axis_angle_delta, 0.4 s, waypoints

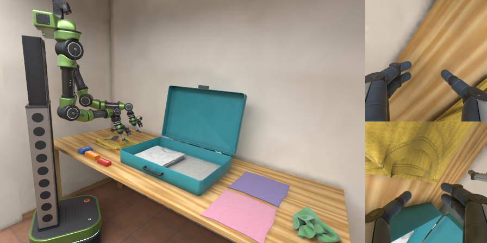R 466 -69 104, 59 27 -76, 35 76 55, 55, tips 0 -37 146, 12 36 146, -12 36 146. L 628 129 111, 59 28 -75, -33 -77 -55, 55, tips 0 37 146, 12 -35 147, -12 -35 146. Base. Camera 75 -1687 636, 47 85 -23, 88 -47 6

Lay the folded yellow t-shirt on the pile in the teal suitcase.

right position: -2.9 0.3 -1.5; rotation: -0.49 0.27 0.83 29.4; gripper: 5.5; thumb: 0.0 0.0 0.0; index: 0.0 0.0 0.0
left position: -1.3 -4.6 -1.9; rotation: -0.54 0.31 0.78 26.9; gripper: 5.5; thumb: 0.0 0.0 0.0; index: 0.0 0.0 0.0; middle: 0.0 0.0 0.0
base: 0.0 0.0 0.0
